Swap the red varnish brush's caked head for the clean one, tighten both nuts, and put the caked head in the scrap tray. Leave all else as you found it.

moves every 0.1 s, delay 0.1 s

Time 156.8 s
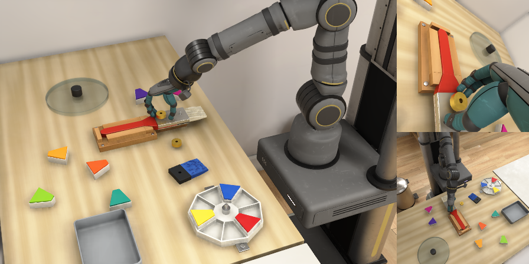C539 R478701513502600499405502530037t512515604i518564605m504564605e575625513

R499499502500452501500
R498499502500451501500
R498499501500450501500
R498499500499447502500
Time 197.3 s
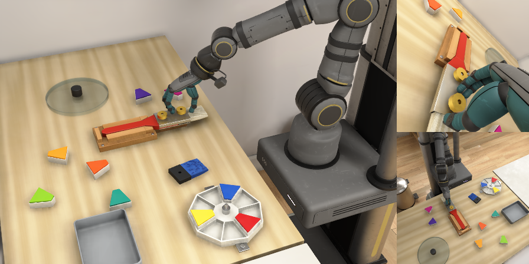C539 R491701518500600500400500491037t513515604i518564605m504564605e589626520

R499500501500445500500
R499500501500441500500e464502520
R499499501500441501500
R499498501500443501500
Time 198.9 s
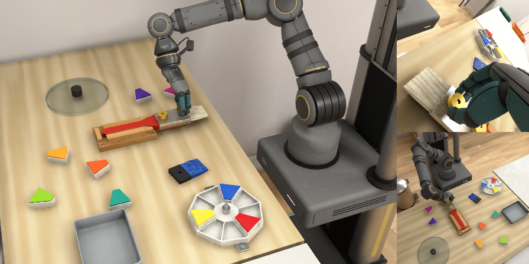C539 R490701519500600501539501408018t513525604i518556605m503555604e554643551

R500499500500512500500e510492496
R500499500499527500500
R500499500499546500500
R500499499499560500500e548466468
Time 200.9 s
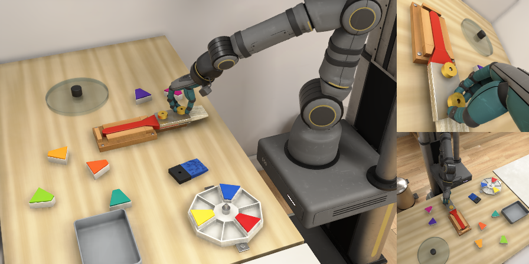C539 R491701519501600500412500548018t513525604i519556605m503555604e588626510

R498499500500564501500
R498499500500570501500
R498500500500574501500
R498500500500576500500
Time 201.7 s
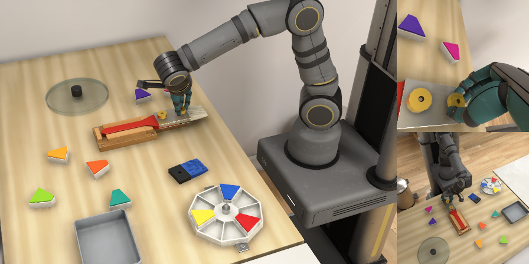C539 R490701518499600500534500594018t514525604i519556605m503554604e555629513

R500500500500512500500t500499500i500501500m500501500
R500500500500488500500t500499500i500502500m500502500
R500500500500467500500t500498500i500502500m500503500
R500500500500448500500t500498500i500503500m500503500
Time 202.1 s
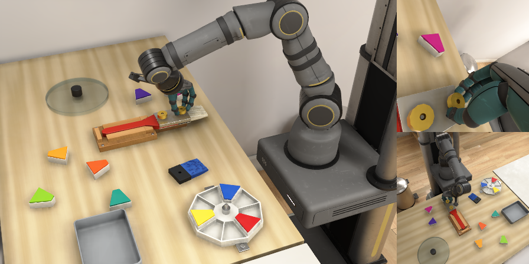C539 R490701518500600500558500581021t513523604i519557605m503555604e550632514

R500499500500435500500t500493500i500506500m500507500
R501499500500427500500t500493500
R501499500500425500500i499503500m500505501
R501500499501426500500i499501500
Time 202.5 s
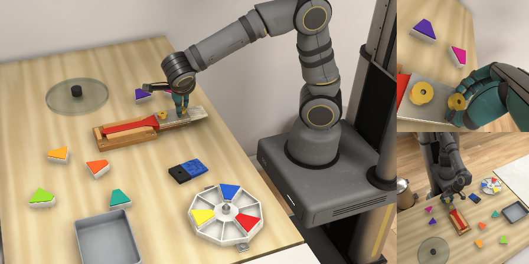C539 R490701518500600499500501600032t513518604i519563605m503562604e564627511

R501500500501431500500
R500499500501437500500t500499500
R500499500500442500500
R499499500500447501500
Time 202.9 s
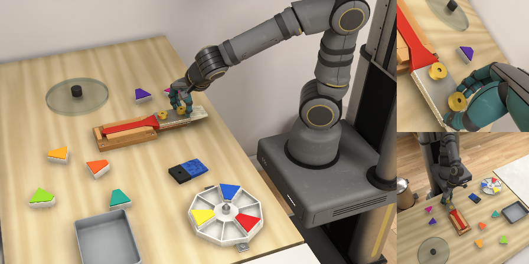C539 R491701518501600500437500578036t513516604i518564605m503564605e583625509

R499499500500449501500
R499499500500451501500
R499499501500451501500
R499500501501451500500
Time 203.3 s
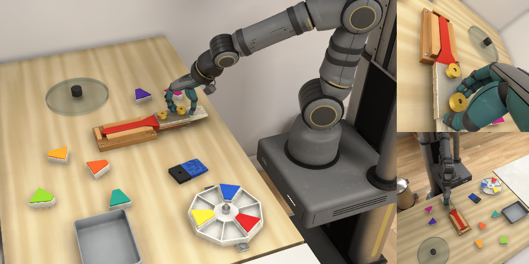C539 R491701518500600500405501532036t513515604i518564605m503564605e590626513

R499500501501451500500
R499500501500450500500
R499500501500447500500
R499501501499442500500e464499513
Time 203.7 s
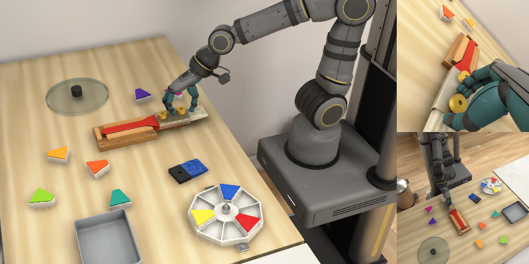C539 R491701518501600500403501474036t513515604i518564605m503564605e588627523

R500502502500441500500e447496481
R499499502500446501500
R498497501500453502500
R497495500500458503500
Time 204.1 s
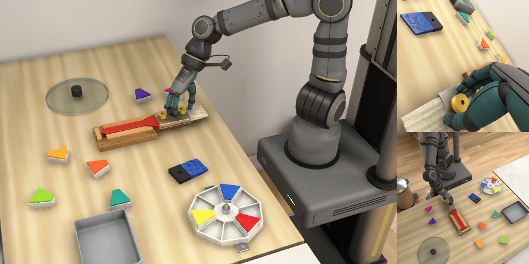C539 R491702518503600500430502429036t513515604i518564605m503564605e575626521

R497498500499457502500
R498501500499448500500
R499502501499440499500t500504500i500496500m500496500
R499502500499439499500t500509500i500490500m500490500
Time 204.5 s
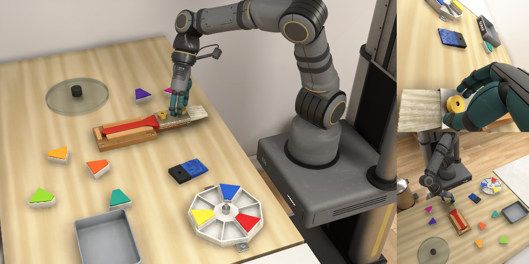C539 R490700519499600501476501403036t513515604i518564605m503564605e556630504

R500501501499447499500t500502500i500496500m500498500
R500501500499465499500t500506499i500496499m500498499
Rt499501500i500497500m500496500
R500500500t500503500i500495500
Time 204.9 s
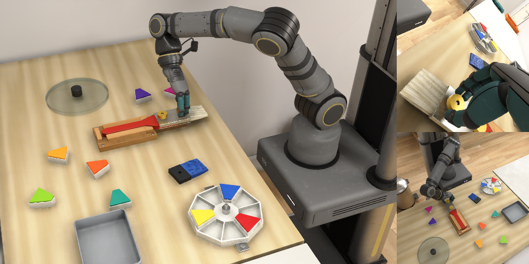C539 R490701519500600500534500406026t513520604i518558605m503559605e543636503

Rt500498500
Rt500501500i500499500m500500499
Rt500507499i500496499m500499499
Rt501513497i500493497m500497498
R500500500500503500500t501515496i499491497
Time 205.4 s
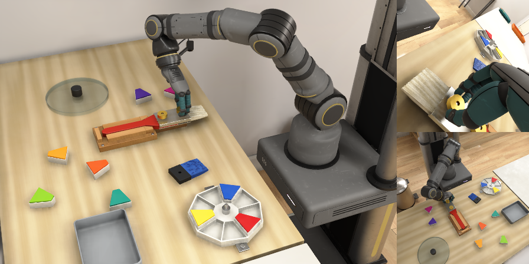C539 R490701519500600500539500408021t513521604i518555606m503554605e542637503

R500500500500515500500t501515496i499490497m500495499
R500500500500531501500
R500499500500550501500
R500499500500563501500t502515496i499490497m501495498
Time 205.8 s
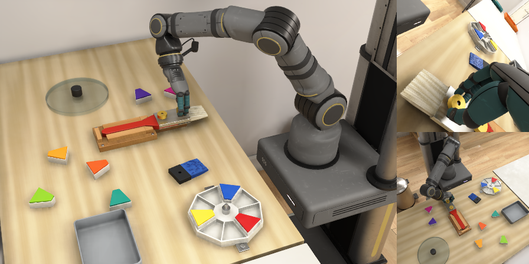C539 R490701519500600500529500404018t513523604i518554605m503554605e544636503

R500499500500567500500
R501500501499566499500
R501502500499565499500
R500502500499565500500
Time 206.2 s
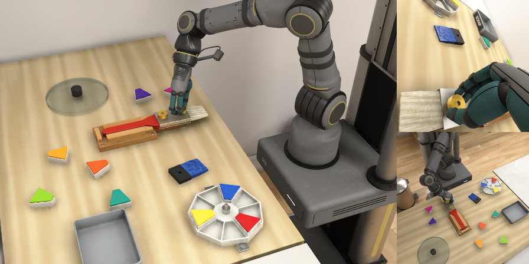C539 R491701519500600501456501410018t513523604i517554605m503554605e562627508

R498500499499563502500
R498499499500559503500
R498499499501555503500
R498499499501552501500
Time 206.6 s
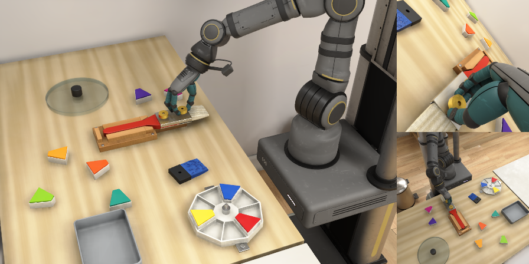C539 R491701519501600500413501450018t512523604i517554605m503554605e584627526

R498500499501550501500
R498500500500549500500
R499500500500549501500
R499500500499549501500
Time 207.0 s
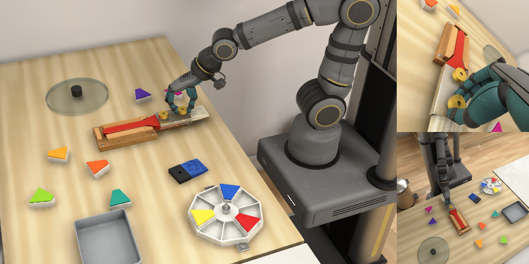C539 R491701518500600501400500508018t512523604i517554605m503554605e590626517

R499500500500550501500
R498500500500551501500
R498500500500555500500
R498500499500559501500
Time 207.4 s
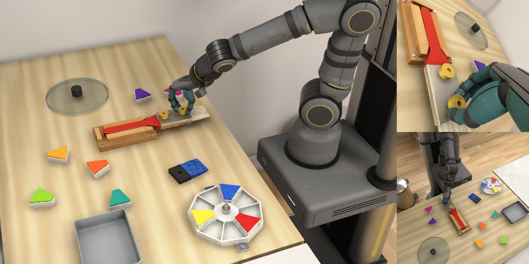C539 R491701518501600500418500557018t512523604i517554605m503554605e587626509

R498500499500565501500
R498500499500571501500
R498500499500575501500
R498500499500577500500
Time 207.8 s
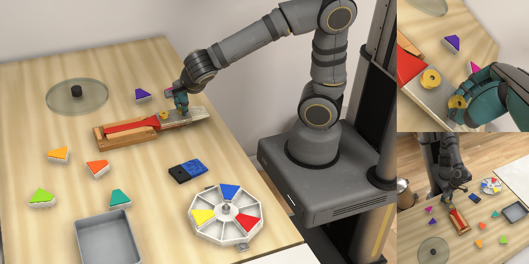C539 R490701519500600499473501596018t512523604i517554605m503555605e574625510

R499500499501572500500
R499500499501563499500t504514496i500490497
R500500498501547499500t502507499i500495499m500497499
R499500499500529499500t499500500i499500500m500501500
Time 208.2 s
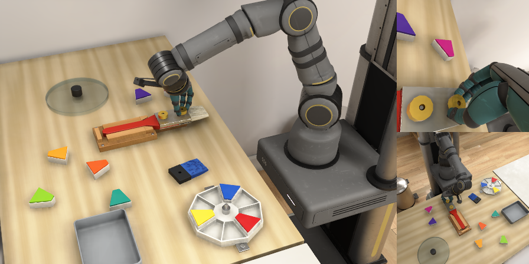C539 R490701519499600500538500592018t512524604i518554605m503555605e554630514

R500500499500505500500t499499500i499501500
R500500499499483500500t499498500i499501500m500502500
R500500499499460500500t500498500i500501500m500502500
R500500499500443500500t500497500i500502500m500503500
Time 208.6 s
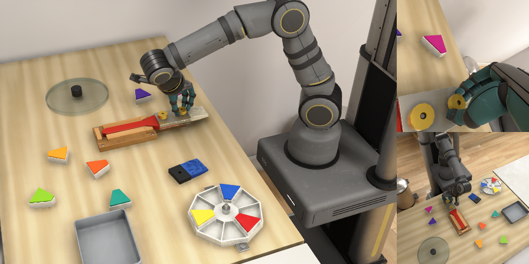C539 R490701519500600501555500584022t512522604i517557606m503557605e550631515

R500500500500432500500t500493500i500508499m500507500
R501500500501426500500t501494500
R501500500501425500500i500505500
R501500500501427500500
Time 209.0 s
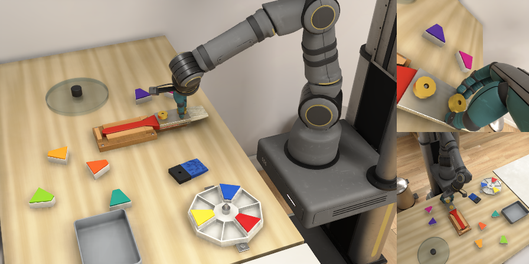C539 R490701518500600499483500599035t512516604i517564605m503563605e565626512

R500499500501433500500
R500499500500439500500t500499500
R499498500500444500500
R499499500500448501500
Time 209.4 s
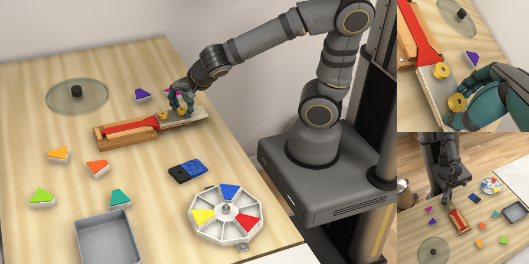C539 R491701518501600500423501564037t512515604i517564606m503564605e584625508

R499499501500450501500
R499499501501451501500
R499499501501451501500
R499500501501451500500
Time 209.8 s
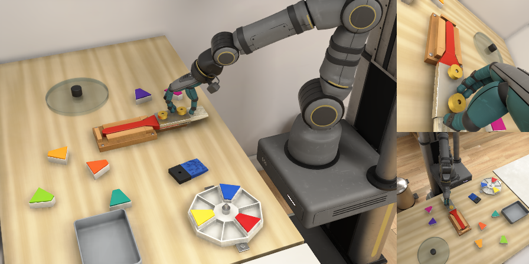C539 R491701518500600499402500522037t512515604i517564606m503564605e590626513

R499500501500451500500
R499500502500449500500
R499501501500445500500
R500501501500440500500e454497492
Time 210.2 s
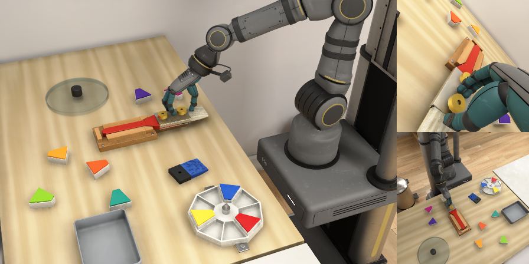C539 R491701518501600500404501471037t512515604i517564606m503564605e587626522

R499500501500434500500
R498498501500429501500
R496497501499425502500
R497497500498423502500t500501500i501498500m500499500
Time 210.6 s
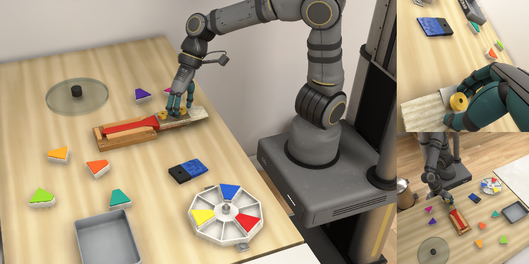C539 R491701519502600502451502413037t512515604i517564606m503564605e570626515

R498500500498428501500t500506500i501493500m500494500
R500502500498437499500t500512500i500488500m500488500
R500502500498454499500t500502500i500497500m500498500
R500501500499472499500t501506499i500496499m500498499
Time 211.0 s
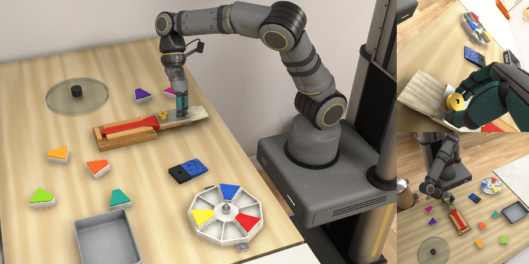C539 R490701519499600501523501403023t512521605i518557606m503557606e548633505

Rt501510497i500494497m500500498
Rt501516496i499490497m500496499
Rt500511497i499493498m500497499
Rt500506499i500495499m500499500
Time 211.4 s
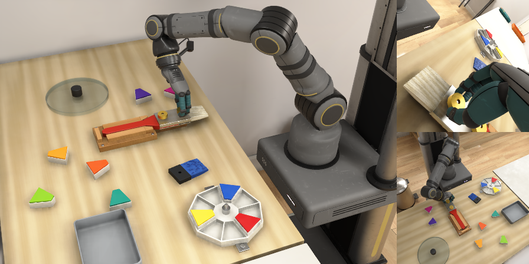C539 R490701519500600500539500408019t513524604i518556605m503556604e543636504

Rt500505499i500494499
R500499500500509500500t500510498i500491498m500498500
R500499500500523500500t500513496i499489497m500497499e512493499
R500500501500541500500t501515496i499488497m500496499
R500500500500557500500m500495499
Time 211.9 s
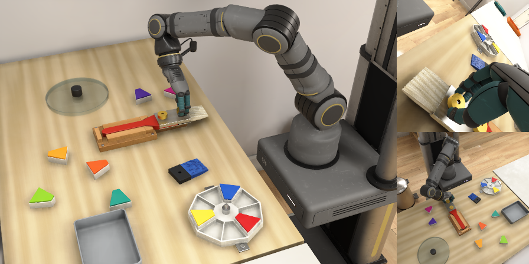C539 R490701519500600500528500404019t512524604i518555605m503555604e544635505

R500499501500566500500
R501499501500569500500
R502501501499569499500t503517495i500487496m501495498
R501502500499568500500t503519493i500486495m501494497
